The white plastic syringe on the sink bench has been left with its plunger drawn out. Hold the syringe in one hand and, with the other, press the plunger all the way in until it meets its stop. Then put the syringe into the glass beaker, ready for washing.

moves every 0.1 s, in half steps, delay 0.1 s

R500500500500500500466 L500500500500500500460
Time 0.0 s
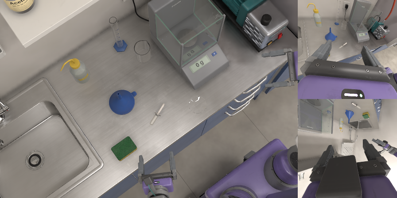C572 R578818379412547504509526404094e655784306 L485833307493542591599490512094e556781234

R494506501 L498506505498502501460
R485514501502498499500 L499516514495506503460
R468528504505496497500 L497534531488512504500
R452542508506492494500 L494554549483518507460
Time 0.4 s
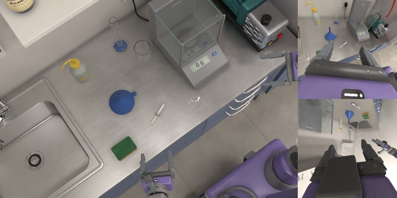C572 R576820379412547503510527404077e654784307 L485835309495544590599491509074e555781235

R441554509506492494500 L493568558479522507500
R435560510508492493500 L490572562477524508500
R434560508511490494500 L491572564478526510500
R436558507509490495500 L491574564478526510500
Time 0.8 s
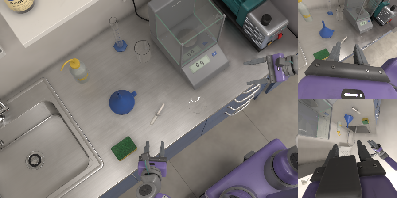C572 R564832381414551501518531407060e651782317 L484849322507558581600497494042e539780240

R437560509509492495500 L491574564476524511500
R434560508508492493500 L490572562476524511500
R434560508508490493500 L492572561475526509500
R435558510511490494500 L490574562477526508500
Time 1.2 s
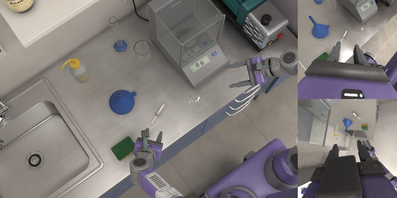C572 R550845383416555498526536410060e644782330 L482865335517572568597501475042e521784249

R435558510511492494500 L490578562478524510500
R437558509508492493500 L490578562478524510500
R439558508508492493500 L494578560478522510500
R437558509509492495500 L495580557480522509500
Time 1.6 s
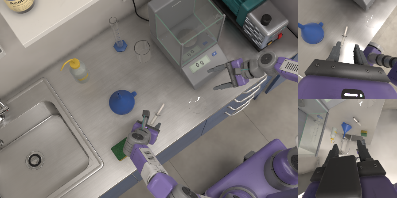C572 R537856385419558496533540414060e633784343 L480880347523582553591501459042e505792265

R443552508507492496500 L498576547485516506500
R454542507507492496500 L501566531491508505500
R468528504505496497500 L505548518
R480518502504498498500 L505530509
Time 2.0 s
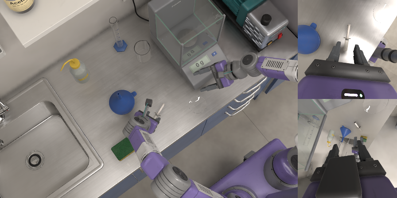C572 R524868387421562494540543419060e622789354 L480897357525588540585500448042e498802280

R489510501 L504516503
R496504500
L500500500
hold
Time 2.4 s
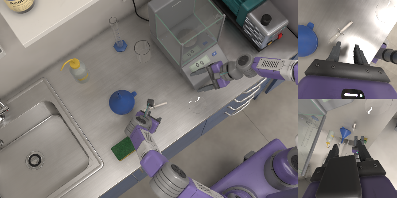C572 R522870387422562494541544420060e619790356 L480900358524588540585500448042e497804282

L498500501500500500508
L497500506500504500500
L492500515500510500500
L486500528500518500500
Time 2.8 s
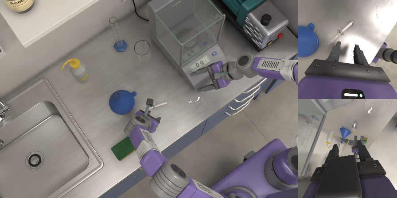C572 R522870387422562495540544420060e619790356 L480900359525588540584500447042e496804283

L478500539500526500500
L476500540500528500500
L479502536500524500500
L485500526500518500500
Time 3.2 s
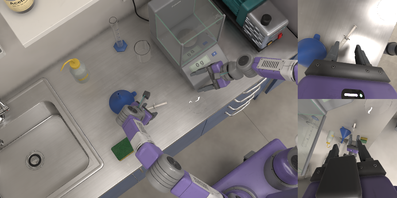C572 R522870387422562495540544420060e619790356 L475900366532588534574500432050e493812290

L489500517500512500500
L494500510500508500500
L497500504
hold
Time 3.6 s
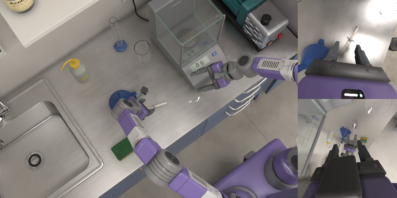C572 R522870387422562495540544420060e619790356 L473900370535588531567500426050e492817295

hold
L501510502500498500500
L502518504
L505530504500496500500
L505536504
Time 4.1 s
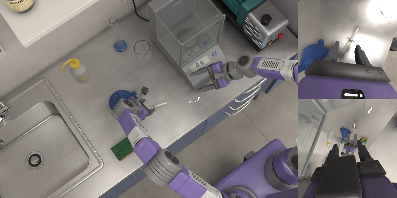C572 R522870387422562495540544420060e619790356 L474902370535588532568500427050e491818295

L503536505500496500500
L503530505502496499500
L502522504
L501514502501498502500
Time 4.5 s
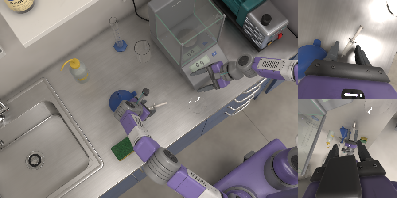C572 R522870387422562495540544420060e619790356 L474909371534588533570500429050e490821297

hold
hold
hold
L503502501500500500460
L503502501500500500460
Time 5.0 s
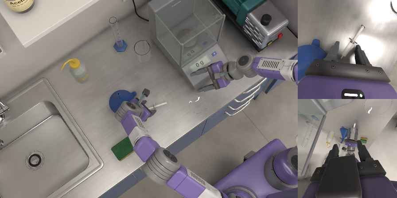C572 R522870387422562495540544420060e619790356 L474911371533588534571501429049e490822297

L503502501500500500460
hold
L501502502500500500460
L499502503502500499467
hold
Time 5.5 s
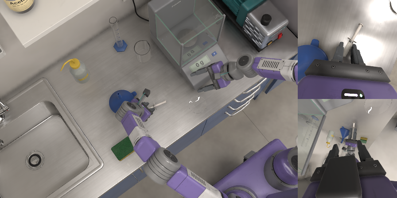C572 R523869387422562495540544420060e619790356 L475911371533588533570500429019e490822297

hold
R499504498502498499460 L500496500
R499508498504496498460 L500486500
R495518496505494497460 L505466497
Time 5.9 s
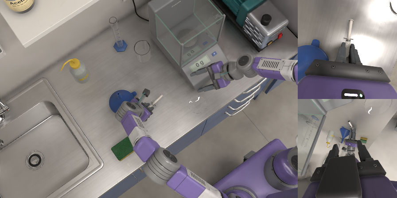C572 R522870387422562494541544420060e619790356 L475911371533588534570500429014e490822297

R493528492510490493500 L517448489504500500500
R494534489513486491460 L532442478510500501500
R493538488513484491460 L544450467514502501500
R492540489513486491472 L553456463516502500500e511446433
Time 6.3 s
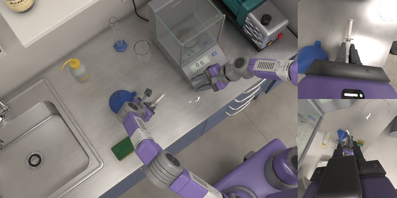C572 R521875385425566493549547426028e616791358 L478901369533587537571503429014e493813291

R490540490513486491500 L555462463515502499500
R488538486513486491500 L552468465515504499500
R483536482513486491500 L543472470513502500500
R478528476511490494500 L532480478509502500500
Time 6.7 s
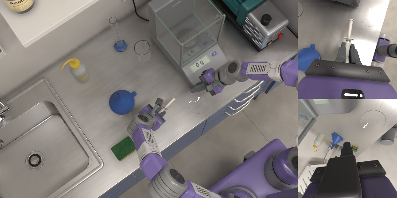C572 R519884383431572492559550437000e611794360 L489893362533582546569512429014e496803278

R476516477 L521488484506502499500
R481508481 L511494492
R486502487 L504496498
R492500493 L503498501500500500500
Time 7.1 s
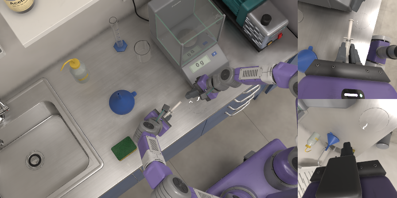C572 R515888378433574492563551442000e606795360 L494890358534580550569516429014e498799272

R496500497
hold
hold
R496500497
R490500494499500498500
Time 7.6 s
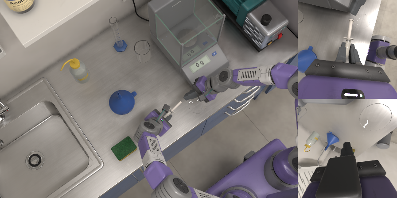C572 R513888377433574492563551442000e605795360 L495890358534580550569516429014e498799272

R485500492
R483500489
R482502487
R481502485
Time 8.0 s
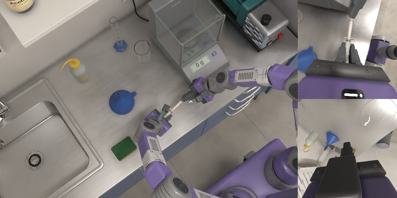C572 R511888376434574492564551442000e603795359 L494890358534580550569516429014e498799272

R482504483
R482504483 L500500500
R483504482
R482502483
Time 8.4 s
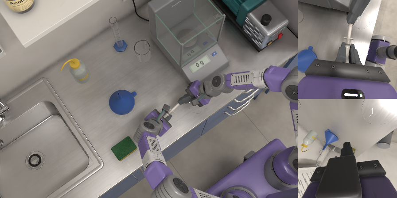C572 R507889372434574492564551442000e600796359 L494890358534580550569516429014e498799272

R483504484
R483504486
R488504486
R489502488
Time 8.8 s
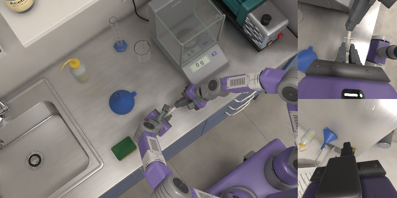C572 R503889369434574492564551442000e597796358 L494890358534580550569516429014e498799272

R492502493
R494500494
R499500498
R504498503498498501523
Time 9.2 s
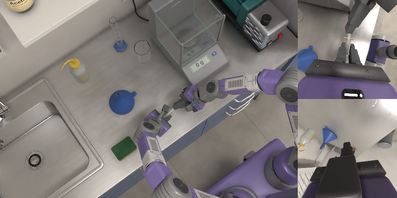C572 R502890367434574492563551442000e596797358 L494890357533580550569516429014e498799272

R505498504
hold
hold
R500500500
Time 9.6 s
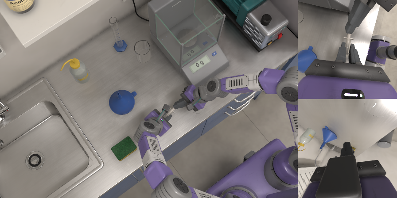C572 R503889368433574491564551442000e596797358 L495890358534580550569516429014e498799272

hold
R499502498
R494502494
R490502490
